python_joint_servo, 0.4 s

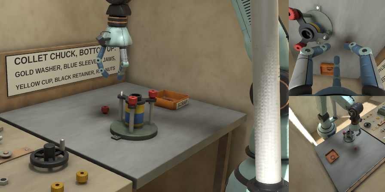R joints -12 9 98 -2 63 32, 438 94 162, 0 1 -100, 94 -33 -1, 39, tips 0 -27 146, 24 13 147, -24 13 146. Torso joints 192. Base. Camera -313 936 434, 57 -77 -29, -79 -61 6
arm.servo_j([-0.211, 0.158, 1.704, -0.033, 1.102, 0.560])
arm.gripper.move(0.039)
arm.move_thumb(0.000, -0.027, 0.146)
arm.move_index(0.024, 0.013, 0.147)
arm.move_middle(-0.024, 0.013, 0.146)
torso.move(0.192)
base.move(0.000, 0.000, 0.000)

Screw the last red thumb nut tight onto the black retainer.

arm.servo_j([-0.118, 0.336, 1.513, -0.019, 1.109, -0.258])
arm.move_thumb(0.000, -0.028, 0.146)
arm.move_index(0.024, 0.014, 0.147)
